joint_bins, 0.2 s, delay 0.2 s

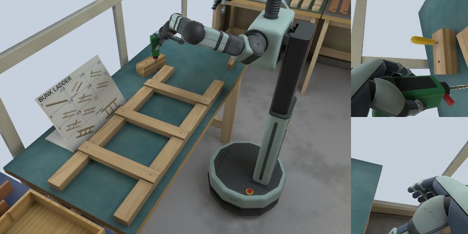R joints 137 89 50 93 53 -3 -51, 506 -478 236, 19 42 -89, 91 -42 0, 78, tips 12 -6 104, 18 84 105, 3 84 106, -10 85 103. L joints 131 47 50 110 35 7 -88, 572 196 275, 39 24 -89, -61 79 -6, 36, tips 11 -20 105, 21 -68 106, 3 -68 107, -12 -93 101. Torso joints 812. Base. Camera -227 1430 1102, 36 -65 -67, -88 -48 0

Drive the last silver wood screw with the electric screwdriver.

128 128 128 128 128 128 128 246 128 128 128 128 128 128 128 128 128 128 128 128 128 128 128 128 128 128 128 66 128 128 128 128 128 128 128 128 128 128 128 128 128 134 132 129
